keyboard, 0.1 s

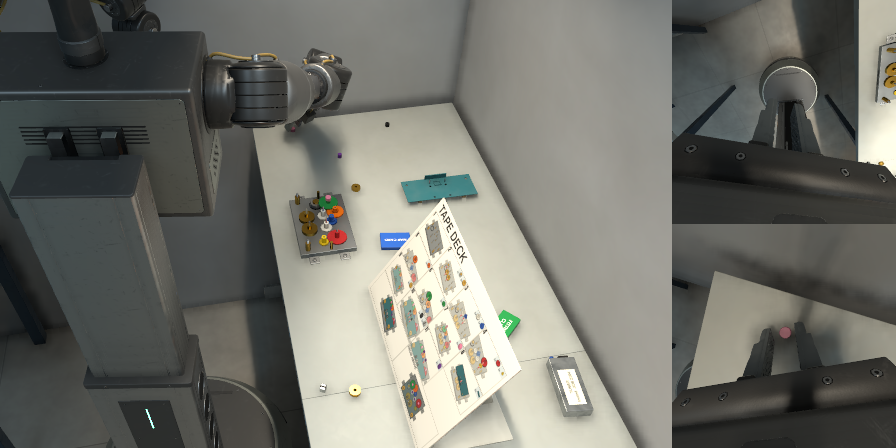R -112 1205 1569, -28 90 33, 76 0 65, 26. L -400 917 1244, 0 100 0, 95 0 -32, 19. Base. Camera 1231, 1 72 70, 100 -1 0

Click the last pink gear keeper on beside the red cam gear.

R> r9 x3
